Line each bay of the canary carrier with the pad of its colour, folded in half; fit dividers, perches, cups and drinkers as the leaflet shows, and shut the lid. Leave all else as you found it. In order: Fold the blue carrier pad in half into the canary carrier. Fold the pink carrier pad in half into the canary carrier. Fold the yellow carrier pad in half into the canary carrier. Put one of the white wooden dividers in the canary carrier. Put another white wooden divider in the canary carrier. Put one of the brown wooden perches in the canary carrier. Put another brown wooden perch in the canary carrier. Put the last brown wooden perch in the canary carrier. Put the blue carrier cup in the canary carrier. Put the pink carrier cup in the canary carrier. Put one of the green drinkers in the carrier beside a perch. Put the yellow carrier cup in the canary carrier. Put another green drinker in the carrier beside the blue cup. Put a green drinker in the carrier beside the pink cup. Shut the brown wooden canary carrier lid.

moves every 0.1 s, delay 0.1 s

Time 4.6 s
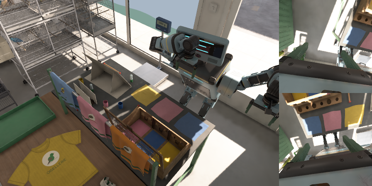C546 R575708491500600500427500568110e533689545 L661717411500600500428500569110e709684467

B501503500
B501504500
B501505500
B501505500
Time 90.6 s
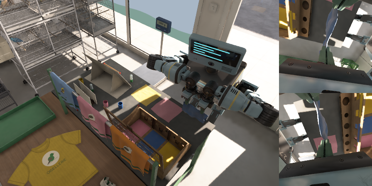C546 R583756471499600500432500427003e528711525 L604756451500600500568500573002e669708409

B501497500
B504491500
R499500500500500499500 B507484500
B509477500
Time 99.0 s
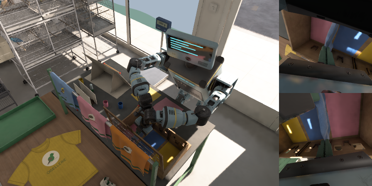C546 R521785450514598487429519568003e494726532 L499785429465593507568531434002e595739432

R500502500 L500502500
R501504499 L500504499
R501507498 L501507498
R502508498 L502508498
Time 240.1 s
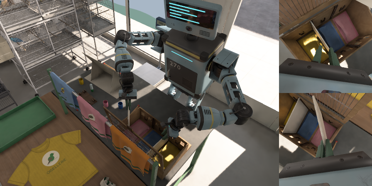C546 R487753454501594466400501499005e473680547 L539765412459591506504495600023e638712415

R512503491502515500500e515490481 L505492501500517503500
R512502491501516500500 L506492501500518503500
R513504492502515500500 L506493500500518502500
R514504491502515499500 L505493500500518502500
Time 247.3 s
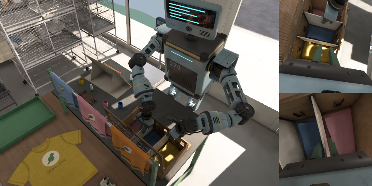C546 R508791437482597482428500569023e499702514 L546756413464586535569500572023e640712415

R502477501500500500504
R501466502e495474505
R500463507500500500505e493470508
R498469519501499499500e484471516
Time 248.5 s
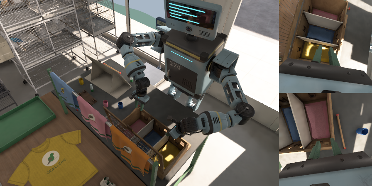C546 R502770470489599488421498562034e479679538 L546756413464586535569499572023e640712415

R491513542503497498500
R491517541502497498500e480514533
R491519539502497498500e480520534
R491521537502497498500e482525534
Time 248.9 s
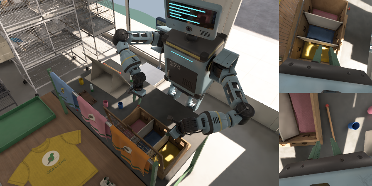C546 R498776491493599491418499557034e470681552 L546756413464586535569500572023e640712415

R492526533e485527530
R494533520501499499500e490533517
R496539507e496534502
R497534500
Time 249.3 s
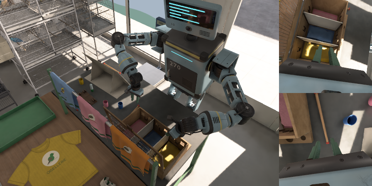C546 R495789502495600493417500555034e464693564 L546756413464586535569500572023e640712415

R499523498
R500512499
R500503500
hold
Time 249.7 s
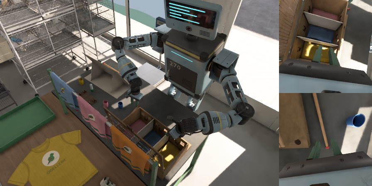C546 R494797502495600493417500555034e464701562 L546756413464586535569500572023e640712415

hold
R500504500
R500508499
R500512499
R500515500
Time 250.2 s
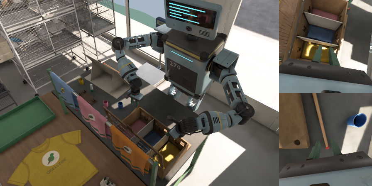C546 R494799502495600493417500555034e464702562 L546756413464586535569500572023e640712415

R501516500e501515499
R501516500500501500500e500519502
R500516500e501517501
R500516500
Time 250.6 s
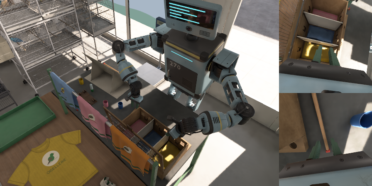C546 R494806502495600493417500556034e464708562 L546756413464586535569500572023e640712415

R500511499
R501509500
hold
R500501500
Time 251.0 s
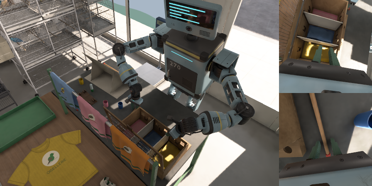C546 R494811502495600493417500556034e465713561 L546756413464586535569500572023e640712415

hold
hold
R500500500500501501466
hold
R500500500500500500500
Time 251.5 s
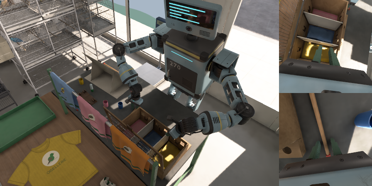C546 R494812502494600493417500556033e465713561 L546756413464586535569500572023e640712415

hold
hold
hold
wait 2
R500492500
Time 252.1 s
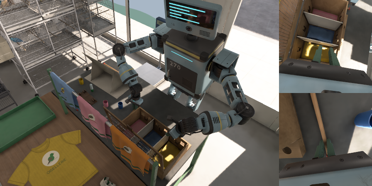C546 R494812502494600493417500556011e465713561 L546756413464586535569500572023e640712415

R499483501
R499474501
R499469501e496480506
R499467501e497478506
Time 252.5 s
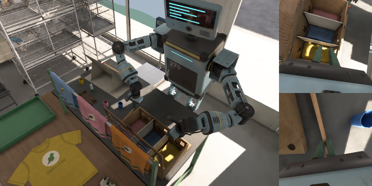C546 R494805502494600492417500556011e464709563 L546756413464586535569500572023e640712415

R500467500501500499500e498480507
R499465500e499480508
R499467501e499481508
R500468499e500482507
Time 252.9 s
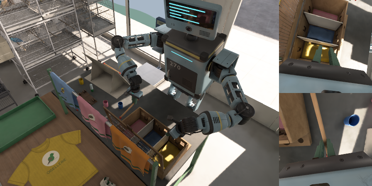C546 R494792502495600493417500557011e463700566 L546756413464586535569500572023e640712415

R500469496e501483503
R503475486500502500500
R506484475501503500500
R507489469500503500500
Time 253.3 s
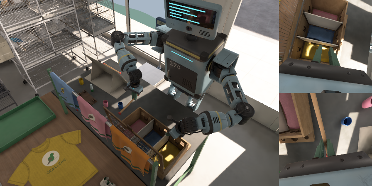C546 R494777500495600493418500557011e463693567 L546756413464587535569499572023e640712415

R508492468500503500500
R509494468500504500500
R509494468500504500500
R510497469500503500500e513499472
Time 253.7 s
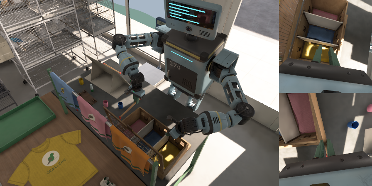C546 R498773486495600494421499562011e467692554 L546756413464587535569500572023e640712415

R511499468499503500500e514500471
R511501468500504500500e515503471
R511504469500504500500e516507472
R511506471500503500500e517508475
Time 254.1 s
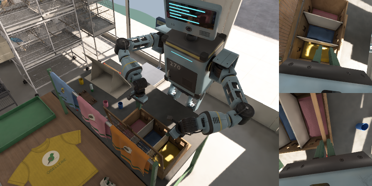C546 R502772472495600495425499566011e473693541 L546756413464587535569499572023e640712415

R509511475500503500500e516510478
R505515484
R502514494
R500508499
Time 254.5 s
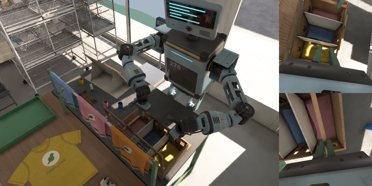C546 R506777461495600496428499569011e480697531 L546756413464586535569500572023e640712415

hold
hold
hold
R500501500499500501500
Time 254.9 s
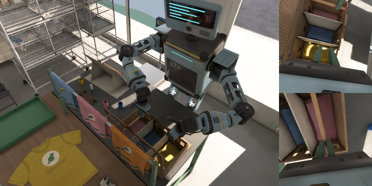C546 R506779461494600495428499569011e480698531 L546756413464586535569500572023e640712415

R500503499498499501500
R500505499498499501500
R500506500
R500506501
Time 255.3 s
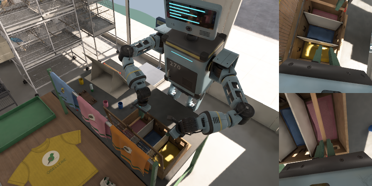C546 R506780461493600493427500568011e480699531 L546756413464586535569500572023e640712415

R500507500
R499507500
R500506500
R500504500
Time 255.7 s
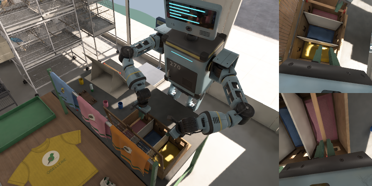C546 R506783461493600493427500568011e480701531 L546756413464586535569500572023e640712415

R500503500
R500502500
hold
hold
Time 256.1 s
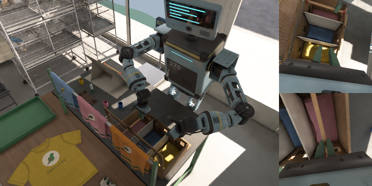C546 R506785461493600493427500568011e480702530 L546756413464586535569500572023e640712415

hold
R500505500
R500510500
R500512500
R500512500
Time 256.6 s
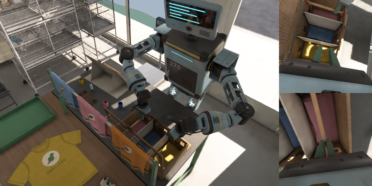C546 R506787461493600493427500568011e481703530 L546756413464586535569500572023e640712415

R500512500
R500512500e503504497
R500509500
R500506500
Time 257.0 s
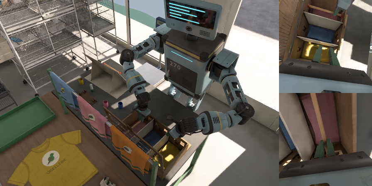C546 R506792461493600493427500568011e482706529 L546756413464586535569500572023e640712415

R501506500
R500506500
R500506500
R500506501
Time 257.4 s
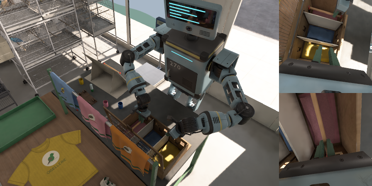C546 R507795461493600493427500568011e482707529 L546756413464586535569500572023e640712415

R500506501
R499506500
R499506500
R500506501
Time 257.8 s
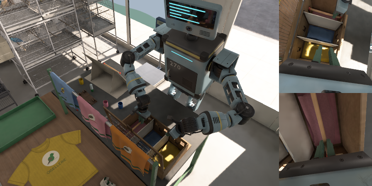C546 R507797461493600493427500568011e482709529 L546756413464586535569500572023e640712415

hold
hold
R499500500
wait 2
R499501500
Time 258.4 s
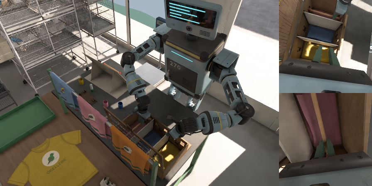C546 R507799461493600493427500568011e483710529 L546756413464586535569500572023e640712415

R499503500
R499504500
R499505500
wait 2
R499503500
